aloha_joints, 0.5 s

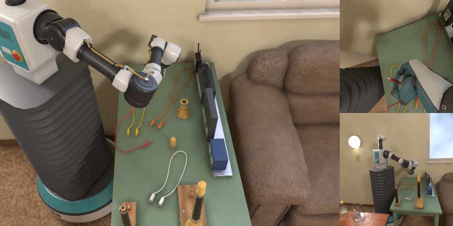R joints -14 72 118 95 -76 37, 278 -313 915, -63 52 -58, 73 12 -68, 0, tips 18 35 106, 19 54 108, 6 45 62, -10 43 56, -22 42 51. Torso joints 380. Base. Camera -580 -967 1922, 56 33 -76, 52 -86 1
[-0.247, 1.251, 2.060, 1.662, -1.331, 0.652, 0.00, 0.018, 0.035, 0.106, 0.019, 0.054, 0.108, 0.006, 0.045, 0.062, -0.010, 0.043, 0.056, -0.022, 0.042, 0.051, 0.380, 0.000, 0.000, 0.000]

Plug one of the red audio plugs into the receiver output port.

[-0.150, 1.005, 2.027, 1.281, -1.406, 1.275, 0.00, 0.018, 0.040, 0.103, 0.020, 0.050, 0.105, 0.006, 0.045, 0.062, -0.011, 0.043, 0.056, -0.022, 0.042, 0.050, 0.380, 0.000, 0.000, 0.000]
